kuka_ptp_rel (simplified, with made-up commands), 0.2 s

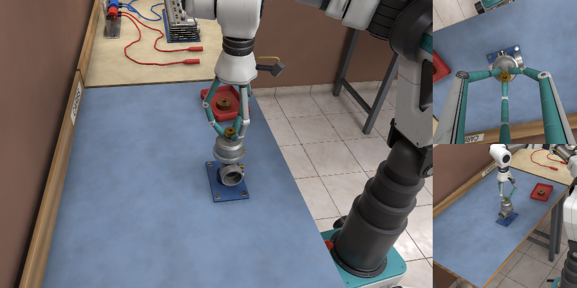R joints 103 38 -88 101 -82 97 -153, 494 -85 162, 0 -1 -100, 80 61 0, 21, tips 0 -16 199, 15 7 199, -15 9 199. Torso joints 294. Camera 711 479 647, -23 -72 -66, -96 28 4

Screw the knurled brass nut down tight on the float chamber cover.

PTP_REL {A1 0.57, A2 -0.05, A3 -0.94, A4 -0.04, A5 0.39, A6 -0.57, A7 21.69}
GRIP(6.1)
SET_torso({t1 1.0})
